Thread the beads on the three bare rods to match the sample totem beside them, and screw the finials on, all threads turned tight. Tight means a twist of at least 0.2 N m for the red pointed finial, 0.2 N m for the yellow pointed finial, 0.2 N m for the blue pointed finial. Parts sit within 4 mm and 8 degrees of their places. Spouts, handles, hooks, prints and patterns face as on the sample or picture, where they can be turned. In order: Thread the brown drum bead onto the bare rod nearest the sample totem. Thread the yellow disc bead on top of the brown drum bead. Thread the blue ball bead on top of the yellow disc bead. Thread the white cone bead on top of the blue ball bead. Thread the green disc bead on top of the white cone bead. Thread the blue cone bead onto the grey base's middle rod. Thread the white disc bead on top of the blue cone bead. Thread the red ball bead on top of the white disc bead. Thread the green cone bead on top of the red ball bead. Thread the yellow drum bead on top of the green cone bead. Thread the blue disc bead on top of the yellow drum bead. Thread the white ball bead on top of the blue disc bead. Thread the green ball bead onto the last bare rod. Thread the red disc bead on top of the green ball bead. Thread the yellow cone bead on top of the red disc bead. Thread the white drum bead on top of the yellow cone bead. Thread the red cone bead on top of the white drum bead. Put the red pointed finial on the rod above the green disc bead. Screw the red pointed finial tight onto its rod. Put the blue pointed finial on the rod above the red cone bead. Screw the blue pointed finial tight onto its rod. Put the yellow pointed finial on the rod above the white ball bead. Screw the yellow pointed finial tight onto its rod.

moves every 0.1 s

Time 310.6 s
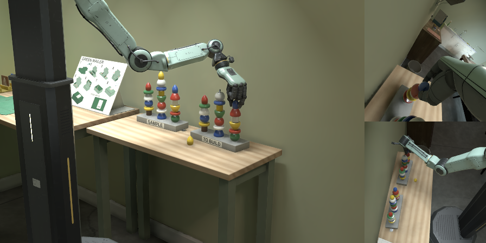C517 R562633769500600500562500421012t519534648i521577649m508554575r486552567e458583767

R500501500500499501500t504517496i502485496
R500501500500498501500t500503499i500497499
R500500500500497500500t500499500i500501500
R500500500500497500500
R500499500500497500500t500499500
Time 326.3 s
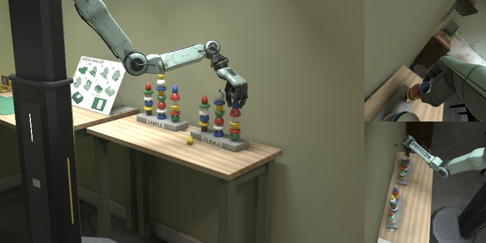C517 R563634769500600500576500435014t510532648i521578649m508554575r487552567e454586764

Rt505493501i498510500m500499506r500498505
Rt507494501i499511500m500498509r500499506
Rt506497501i499506501m500498509r500499506
Rt504499500i500500501m500500507r500499506
Rt503500500i500498500m500501505r500498505
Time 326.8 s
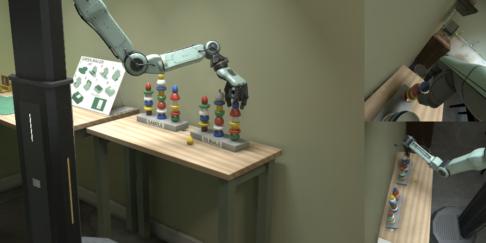C517 R562634769500600500576500435025t518526648i519587650m508552587r487550576e454586764

Rr500498504
hold
Rr500500502
Rr500500501
hold
R500494500t500496500i500504500
R500482500t500495500i500505500
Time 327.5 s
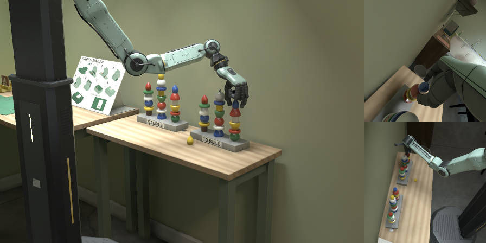C517 R562632769500600500576500435027t519524648i520589650m508552589r487548580e454586764

R497472500500498500500t500495500
R492466500500495500500i500502500
R482472501500491500500
R471484501500487501500
R464497501500484501500
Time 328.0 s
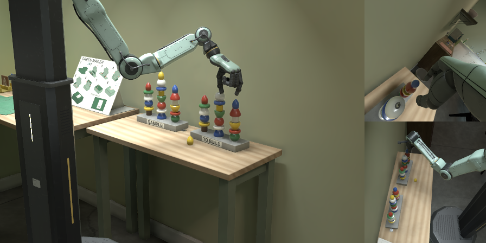C517 R553618770500600500586500449032t519520648i520592650m508552589r487548580e448590762

R463506502500482500500
R464513502500482500500
R467517502500482501500
R471518503500482501500
R473519503500482501500
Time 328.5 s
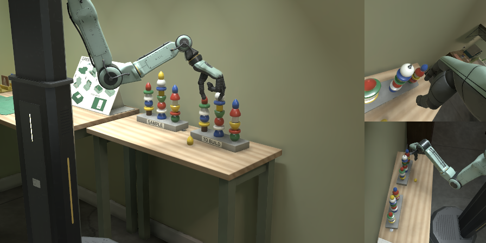C517 R535626771500600499598500481032t519520648i520592650m508552589r487548580e428599756

R474520503500482501500
R475521503501482500500
R476522503501482500500
R477523504500482500500
R479524504500482500500
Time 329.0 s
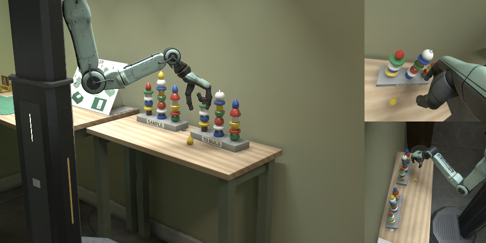C517 R522638773500600499599500516032t519520648i520592650m508552589r487548580e412603752

R480526505501482500500
R481528506501482500500
R482531507500482500500
R486535510500482501500
R491540512500482501500
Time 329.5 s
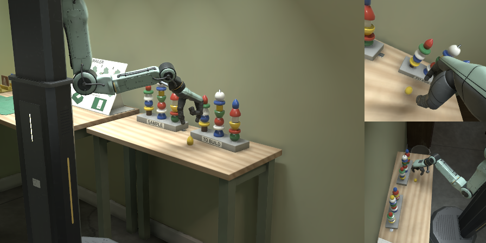C517 R512656778500600499587501549032t519520648i520592650m508552589r487548580e403604750

R497538512501485500500
R502531511501491500500
R504520508500495500500
R502508504
hold
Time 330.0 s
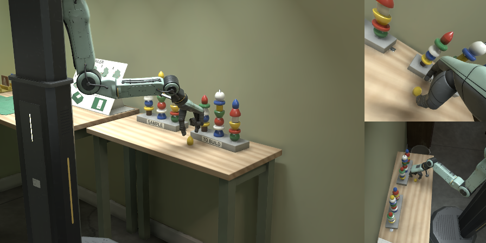C517 R513668782499600500580501560032t519520648i520592650m508552589r487548580e407603751

hold
hold
R501508500t501504500i500497500
R501516500t501506500i500495500
R500520500t500505500
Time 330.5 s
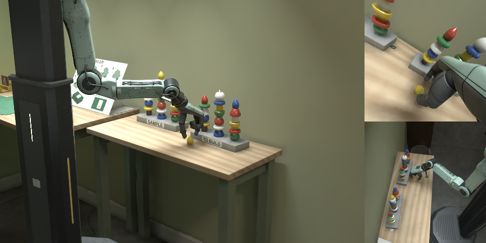C517 R513672782499600500580501560027t520524649i520588650m508552589r487548580e407603751

R500520500t500504500i500496500
R500517500t500503500i500496500
R500512500t500503500i500496500
R499507500t500503500i500496500
R500503500500500499500t500504500i501496500
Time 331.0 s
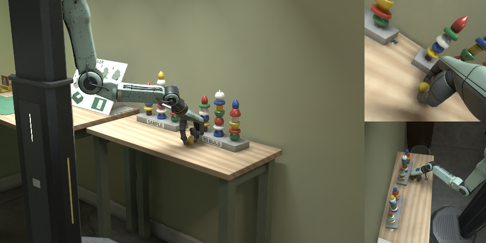C517 R513679782500600500580500560019t520529649i520583650m508552589r487548580e409603751

Rt500504500i501495500
Rt499504500i500496500
Rt500504500i500496500
Rt499500500i500499500
R499499500t501506498i501493498m499500499r500500499
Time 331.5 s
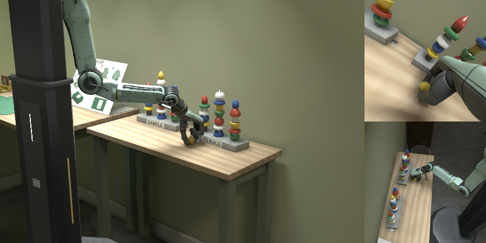C517 R513679782500600500580500560015t519532649i521579650m508552589r487548580e409603751

R498489498500498500500t501513496i502487496m500500496r500500496
R497477497500495500500t502517495i503483495
R498465495500490500500m500500496r500500496
R498457495500485500500m500500496r500500497
R500456495500483501500m500500496r500500497
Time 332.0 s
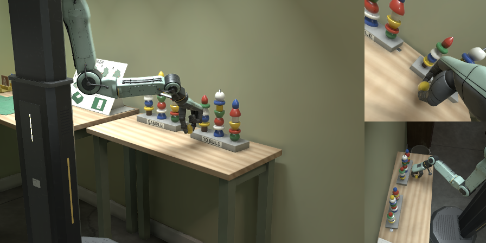C517 R512663780501600500568499573012t520534648i522577650m508553583r487548574e408603750

R502460495500482501500m500500496r500501497
R505463495500482501500
R506464496500482501500m500500496r500501497
R508465496500482501500
R510467497500481501500m500501497r500501497
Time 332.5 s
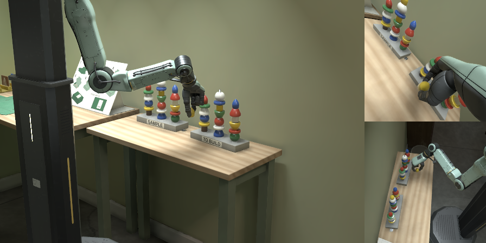C517 R515643777501600500540500592012t520534648i522577650m508553577r487550570e420601749

R513468497500481501500
R515468498500482501500
R518469499500482500500r500501499
R521470501500482500500
R523472503500482500500
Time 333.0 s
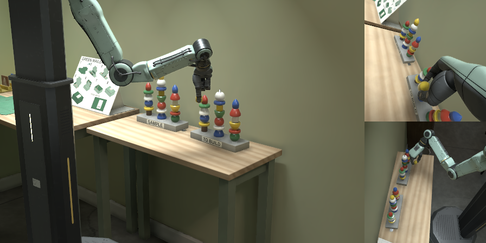C517 R524626777501600500505500600012t520534648i522577650m508554576r487551568e442594748

R526473505500482500500
R529476508500483500500
R531478511500483500500
R531481515500483500500
R530483517500485500500
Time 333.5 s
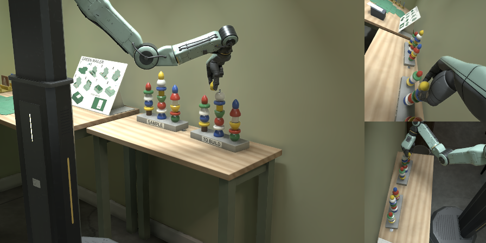C517 R541614782501600500472500596012t520534648i522577650m508554576r487551568e467577751

R525486517500488500500
R521488516500492500500
R513492511500496500500
hold
hold
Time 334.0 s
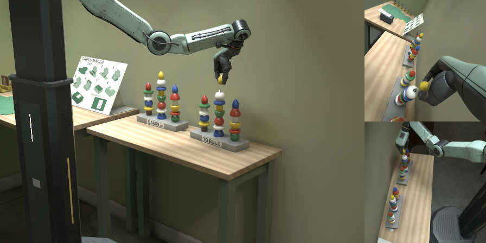C517 R548610788500600500462500593012t520534648i522577650m508554576r487551568e480564756

hold
R500500500
R500500500
R498500500
R497501499501500499500
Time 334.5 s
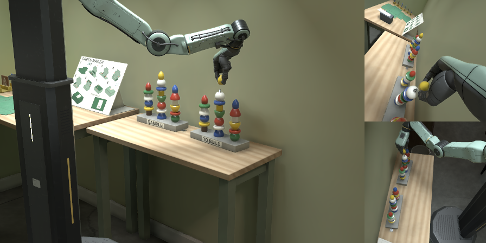C517 R548610788500600501463500593012t520534648i522577650m508554576r487551568e479564755

R496504498
R496507498501500500500
R498510499501500500500
R499511500
R499510500
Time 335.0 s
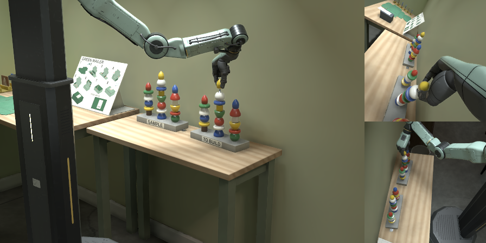C517 R546615788501600502463498593012t520534648i522577650m508554576r487551568e477567755

R500507500
R500505500
R500505500
R499504500
R500503500
